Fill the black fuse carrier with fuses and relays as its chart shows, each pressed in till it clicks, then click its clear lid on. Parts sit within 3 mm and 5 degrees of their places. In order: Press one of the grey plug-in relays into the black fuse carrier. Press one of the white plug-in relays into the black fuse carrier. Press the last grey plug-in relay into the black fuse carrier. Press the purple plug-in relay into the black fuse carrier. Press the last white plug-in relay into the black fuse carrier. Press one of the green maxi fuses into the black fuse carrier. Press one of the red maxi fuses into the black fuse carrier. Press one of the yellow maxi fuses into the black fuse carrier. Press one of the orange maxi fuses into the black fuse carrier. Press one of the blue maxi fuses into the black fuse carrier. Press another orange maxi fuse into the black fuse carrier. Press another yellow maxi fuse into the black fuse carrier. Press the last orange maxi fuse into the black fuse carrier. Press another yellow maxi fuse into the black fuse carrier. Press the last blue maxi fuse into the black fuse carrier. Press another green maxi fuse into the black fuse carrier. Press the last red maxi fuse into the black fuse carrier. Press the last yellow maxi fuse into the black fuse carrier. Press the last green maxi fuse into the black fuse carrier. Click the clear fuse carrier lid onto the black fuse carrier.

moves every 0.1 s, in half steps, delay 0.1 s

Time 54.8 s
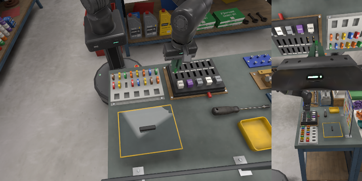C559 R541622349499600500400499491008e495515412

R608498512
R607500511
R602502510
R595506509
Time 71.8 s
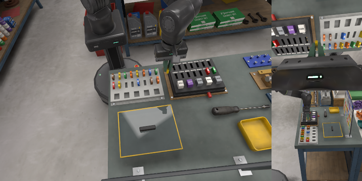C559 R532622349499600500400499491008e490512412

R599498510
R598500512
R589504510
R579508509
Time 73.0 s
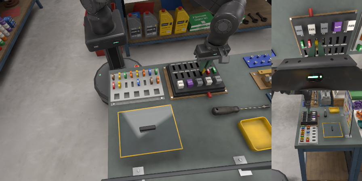C559 R567629352500600500400500491008e509527410

hold
R497506500
R497512500
R497516500
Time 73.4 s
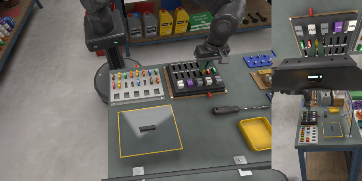C559 R567631351500600500400500491008e509528410

R496516502
R499518502
R499522502
R499522502
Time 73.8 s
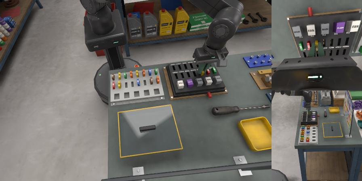C559 R567633351500600500400500491008e510529409

R499524502
R499522502
hold
R499508502
R499502502
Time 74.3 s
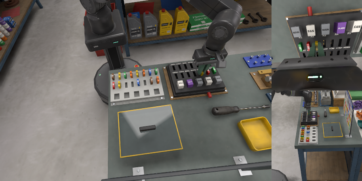C559 R567635351500600500400500491008e511530409

R499500502
hold
hold
R497498500
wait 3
R499498502500500500511
hold
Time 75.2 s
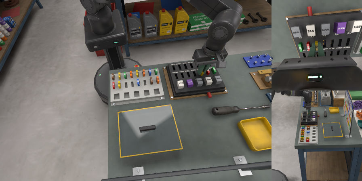C559 R567635351500600500400500491008e511530409

hold
hold
R496494502
R496488502
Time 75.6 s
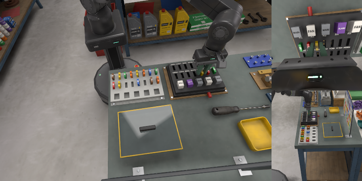C559 R567635351499600500400499491019e510530409

R493478502
R482464501
R460462496
R431476494
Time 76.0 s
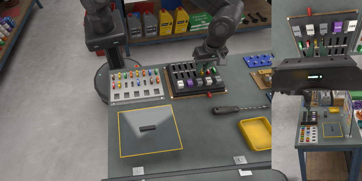C559 R564629351499600500400499491019e506525410

R410490495
R400494494
R400498494
R398498493
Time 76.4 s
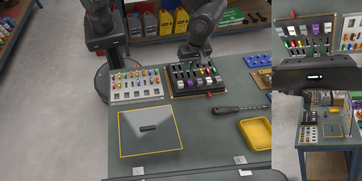C559 R544627350500600500400500491019e495516410

R400500494
R407504495
R424512496
R446524498500500500500
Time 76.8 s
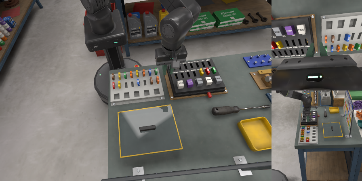C559 R523628348500600500400500491019e486510409

R466528498
R483522499
R496514502
hold
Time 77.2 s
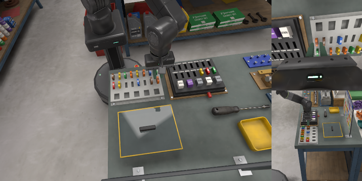C559 R517633347500600500400500491019e485511407

R499500502
hold
hold
R498510503
R498520503
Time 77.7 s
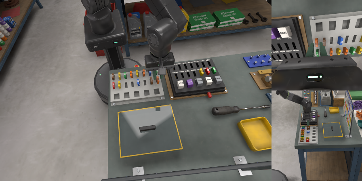C559 R517635348500600500400500491019e486512406

R499522502
R498516499
R497510500
R499506502
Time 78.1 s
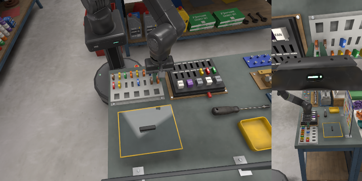C559 R517639347500600500400500491019e487514405

hold
hold
R497498500500500500481
hold
hold
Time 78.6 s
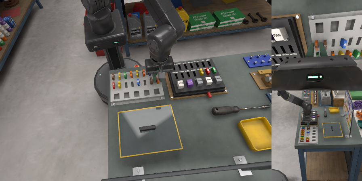C559 R517640347500600500400500491009e487514404

hold
R498496503
R498488503
R499478502
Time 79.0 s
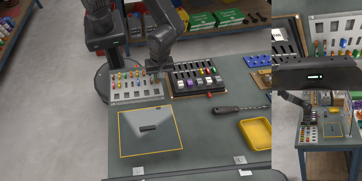C559 R517639348500600500400500491008e487514405

R499460502
R502442501
R523432503
R549436506
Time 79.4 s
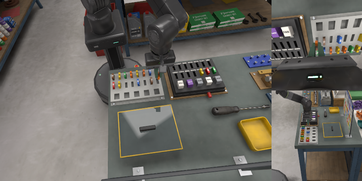C559 R520627348500600500400500491008e484509410

R573458507
R592482509
R599496510
R598498509
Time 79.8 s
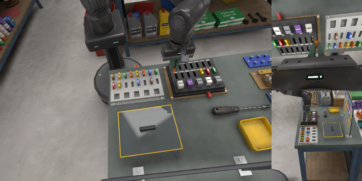C559 R539622349499600500400499491008e492513412

R592502509
R582508509
R559520506
R537530504
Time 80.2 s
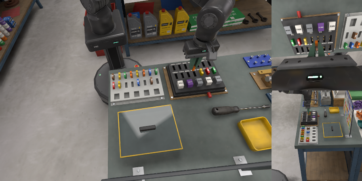C559 R557624351499600500400499491008e503521411

R516526502
R503516502
R496508502
hold
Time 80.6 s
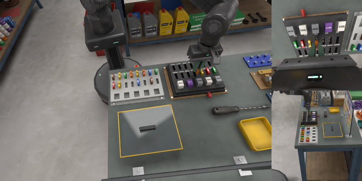C559 R560629351500600500400500491008e505524410

hold
R499498502
hold
R499506502
R497512500
R497516500
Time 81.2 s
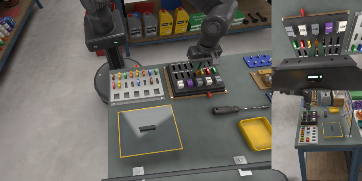C559 R560631351500600500400500491008e506525410

R497516500
R499518502
R499522502
R499522502
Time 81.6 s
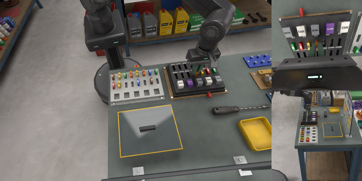C559 R560633351500600500400500491008e507526409

R499524502
R499522502
R497514500
R497508500
R499500502
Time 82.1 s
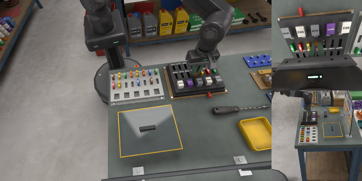C559 R560635351500600500400500491008e507527409

hold
hold
R497500500498502499511
hold
hold
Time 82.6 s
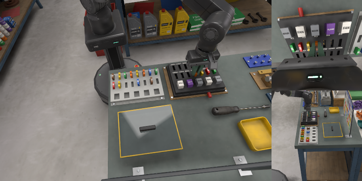C559 R560635351500600500400500492008e507526409

hold
hold
R498496503
R498490503
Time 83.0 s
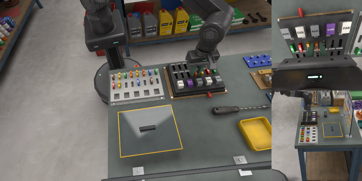C559 R560635351500600500400500492019e507526409

R499484502
R490472500
R473462499
R446464498
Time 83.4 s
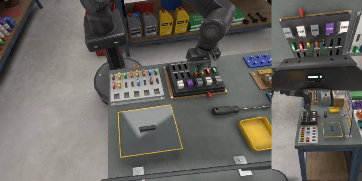C559 R558631351500600500400500492019e504523410

R418480496
R401492493
R394496492
R395498493
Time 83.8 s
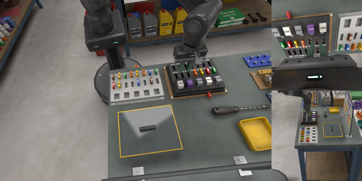C559 R540627349500600500400500492019e493514410

R395498493
R394498492
R394498492
R397500495
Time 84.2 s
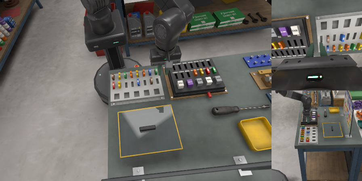C559 R517627347500600500400500492019e481508410

R404504495
R420514495
R443524495
R466528498
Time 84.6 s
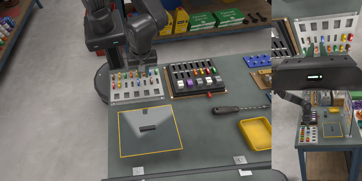C559 R498629346500600500400500492019e474506407

R486524502
R496514502
hold
hold
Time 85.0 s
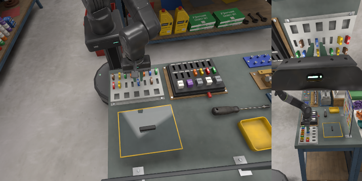C559 R495634346500600500400500492019e474507405

hold
R500510500500498500500
R500522500
R499522502
R498516503
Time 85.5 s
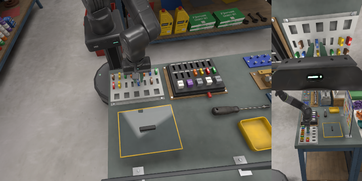C559 R495637345500600500400500491019e476509403

R498510503
R499506502
hold
hold
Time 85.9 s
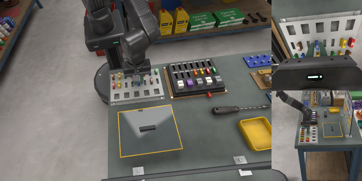C559 R495639346500600500400500491019e476510402

R499498502500500500481
hold
hold
hold
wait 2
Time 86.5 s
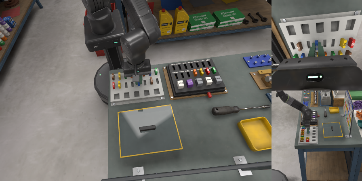C559 R495639346500600500400500491008e476510402

R499498502
R499490502
R499476502
R499454502
R503438502
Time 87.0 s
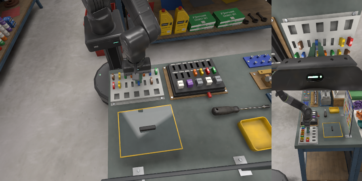C559 R495634346500600500400500491008e474507405

R529432505
R559438506
R583462508
R598486509
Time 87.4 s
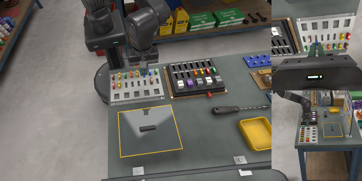C559 R507622347499600500400499491008e476505411

R605498509
R604498511
R604498511
R604498511
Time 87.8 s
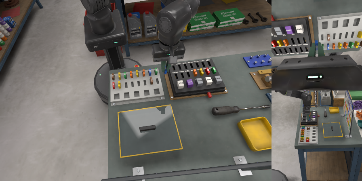C559 R531622348499600500400499491008e488510412

R597502510
R587508510
R566520507
R543530504
